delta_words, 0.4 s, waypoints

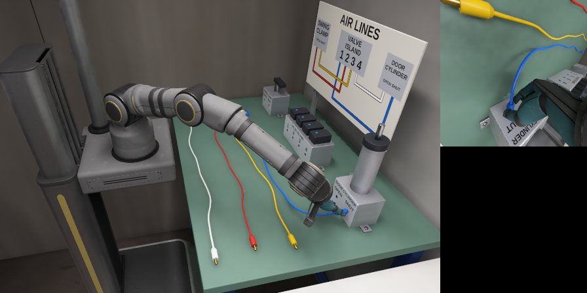R 315 612 566, 83 54 -13, -21 51 83, 1, tips 14 30 104, 14 50 105, 6 38 53. Base. Camera 655, 0 58 82, 100 0 0

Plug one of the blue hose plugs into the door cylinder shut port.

R right 10 up 2 away 4 tipaway 0 close 1t505537477i508463474m500500499 B500500500
